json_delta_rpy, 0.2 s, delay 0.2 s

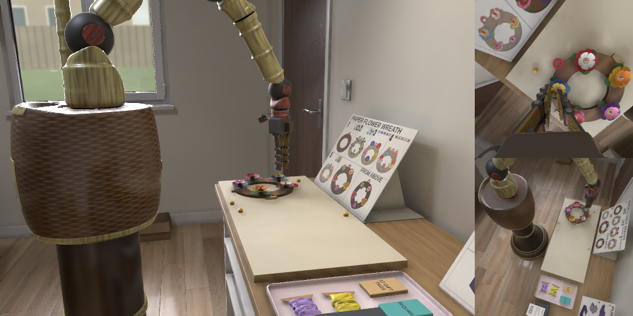R 664 59 92, 1 0 -100, -87 -50 -1, 12. Base. Camera -34 -1180 445, 38 90 -22, 92 -39 -2

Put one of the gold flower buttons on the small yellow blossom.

{"arm": {"position": {"x": 0.0, "y": -0.2, "z": -1.4}, "grip": 0.08}}
